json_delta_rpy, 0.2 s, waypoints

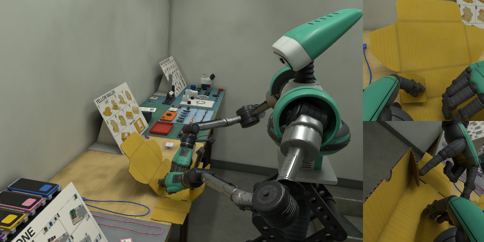R 432 -23 816, 2 2 -100, 7 100 3, 95, tips 15 -8 124, 21 101 125, 4 102 125, -12 102 122, -28 101 104. L 438 87 848, 1 -66 -75, -100 -1 0, 96, tips 15 10 123, 24 -104 125, 6 -104 125, -10 -40 66, -22 -39 60. Base. Camera 204 1251 1540, 18 -92 -33, -97 -22 6

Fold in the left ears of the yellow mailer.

{"right": {"position": {"x": -0.8, "y": -1.0, "z": -16.4}, "rotation": {"roll": -0.7, "pitch": 0.8, "yaw": 0.1}, "grip": 0.83, "thumb": {"thumb_x": -1.8, "thumb_y": 11.6, "thumb_z": 2.4}, "index": {"index_x": 0.4, "index_y": 0.0, "index_z": 0.2}, "middle": {"middle_x": -1.9, "middle_y": 2.0, "middle_z": 1.1}, "ring": {"ring_x": 0.0, "ring_y": -0.1, "ring_z": 0.0}, "little": {"little_x": -0.1, "little_y": 0.5, "little_z": 0.0}}, "left": {"position": {"x": 2.1, "y": 0.2, "z": -1.8}, "rotation": {"roll": 0.0, "pitch": 0.2, "yaw": 0.0}, "thumb": {"thumb_x": -0.4, "thumb_y": 0.8, "thumb_z": -1.2}, "index": {"index_x": -0.8, "index_y": 0.4, "index_z": -0.2}, "middle": {"middle_x": 0.0, "middle_y": 0.3, "middle_z": 0.3}, "ring": {"ring_x": 0.0, "ring_y": -0.2, "ring_z": -0.2}, "little": {"little_x": 0.2, "little_y": -0.4, "little_z": 0.7}}}
